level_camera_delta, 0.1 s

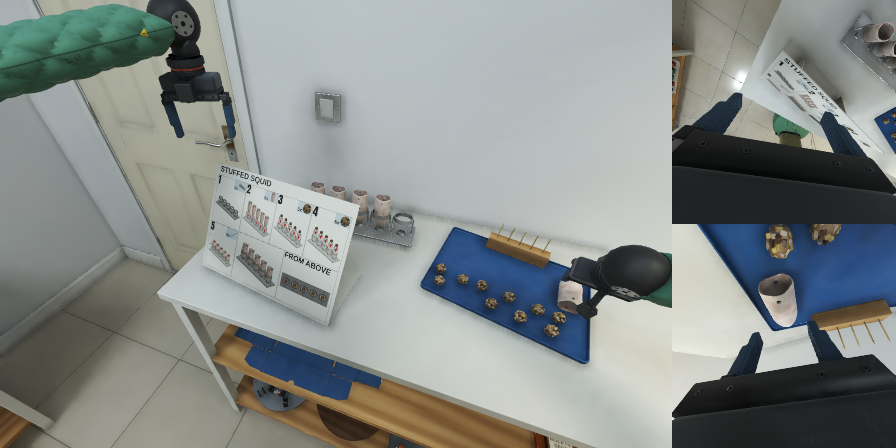R 583 546 449, 34 79 51, -83 0 56, 63. L -299 262 659, 0 100 0, 100 0 0, 110. Base. Camera 638, 0 63 78, 100 0 0

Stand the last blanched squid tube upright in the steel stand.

R498500502 L500501501500500500500 B500500500
